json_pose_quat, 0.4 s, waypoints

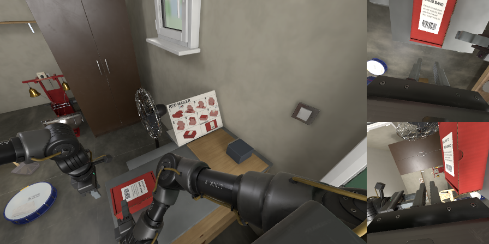R 470 57 1009, 100 1 -5, -5 0 -100, 12. L 544 139 1063, 0 0 -100, -100 -3 0, 30. Base. Camera 127 -39 1643, 71 -35 -62, -44 -90 0
{"right": {"position": [0.470, 0.057, 1.009], "rotation": [0.491, -0.515, 0.510, -0.483], "gripper": 0.012}, "left": {"position": [0.544, 0.139, 1.063], "rotation": [0.002, 0.719, -0.695, 0.000], "gripper": 0.030}, "base": [0.000, 0.000, 0.000]}

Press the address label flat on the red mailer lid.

{"right": {"position": [0.471, 0.057, 1.009]}, "left": {"position": [0.545, 0.141, 1.063], "rotation": [0.003, 0.719, -0.695, -0.001]}}
